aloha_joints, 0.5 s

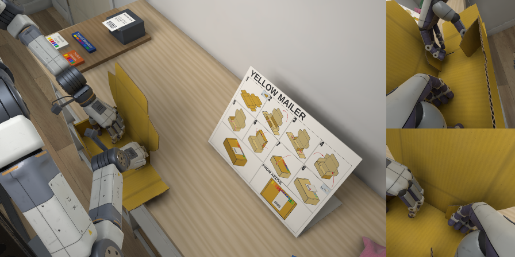R joints 1 50 -57 119 5 -40 73, 326 -103 902, -11 41 -91, 99 14 -5, 60, tips 15 10 124, 21 85 125, 4 86 125, -12 85 122, -27 84 111. L joints 40 40 -95 110 24 -36 24, 335 39 877, 0 0 -100, -42 91 0, 46, tips 15 -20 124, 21 -82 125, 4 -79 125, -13 -82 122, -27 -84 109. Torso joints 900. Base. Camera 72 -798 1907, 38 51 -77, 80 -60 0
[0.703, 0.706, -1.666, 1.912, 0.425, -0.626, 0.422, 0.48, 0.015, -0.020, 0.124, 0.021, -0.082, 0.125, 0.004, -0.079, 0.125, -0.013, -0.082, 0.122, -0.027, -0.084, 0.109, 0.019, 0.866, -0.987, 2.085, 0.085, -0.699, 1.278, 0.63, 0.015, 0.010, 0.124, 0.021, 0.085, 0.125, 0.004, 0.086, 0.125, -0.012, 0.085, 0.122, -0.027, 0.084, 0.111, 0.900, 0.000, 0.000, 0.000]

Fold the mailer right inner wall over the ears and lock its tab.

[0.699, 0.700, -1.677, 1.889, 0.427, -0.627, 0.416, 0.55, 0.015, -0.014, 0.124, 0.021, -0.081, 0.125, 0.004, -0.081, 0.126, -0.013, -0.082, 0.122, -0.028, -0.084, 0.109, -0.040, 0.959, -0.961, 2.114, 0.078, -0.620, 1.297, 0.63, 0.015, 0.009, 0.125, 0.021, 0.085, 0.125, 0.004, 0.085, 0.125, -0.012, 0.085, 0.122, -0.028, 0.087, 0.109, 0.899, 0.000, 0.000, 0.000]
